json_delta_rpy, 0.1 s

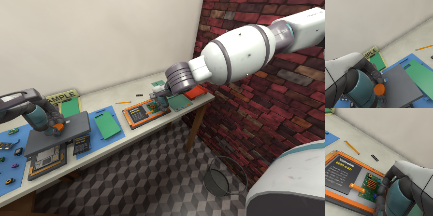R 610 -258 18, 0 0 -100, 99 -13 0, 0, tips 24 45 133, 28 68 135, 9 55 79. L 629 143 118, 2 -3 -100, -100 0 -2, 28, tips 21 -34 153, 34 -82 154, 9 -82 155. Base. Camera 247 -43 429, 60 -38 -70, -53 -85 0

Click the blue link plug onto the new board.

{"right": {"position": {"x": 0.0, "y": 0.0, "z": -3.7}, "thumb": {"thumb_x": 0.0, "thumb_y": 1.0, "thumb_z": -0.5}, "index": {"index_x": 0.0, "index_y": -1.0, "index_z": -0.5}}, "left": {"grip": 0.11}}
